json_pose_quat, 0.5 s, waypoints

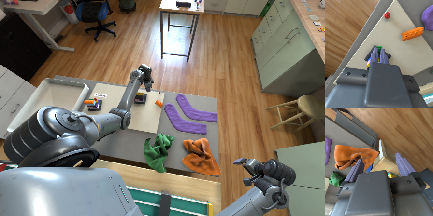R 530 -210 194, 0 0 -100, 0 -100 0, 94. L 442 567 99, 0 0 -100, -29 -96 0, 8. Base. Head 53 64. Camera 197 50 910, 26 35 -90, 80 -60 0
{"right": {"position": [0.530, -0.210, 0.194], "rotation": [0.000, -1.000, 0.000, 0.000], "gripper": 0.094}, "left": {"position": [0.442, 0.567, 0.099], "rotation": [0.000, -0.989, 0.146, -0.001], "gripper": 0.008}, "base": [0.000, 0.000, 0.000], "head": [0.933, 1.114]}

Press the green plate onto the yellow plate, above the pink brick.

{"right": {"position": [0.530, -0.210, 0.195]}, "left": {"position": [0.384, 0.602, 0.106], "rotation": [0.000, -0.946, 0.325, -0.002], "gripper": 0.000}}
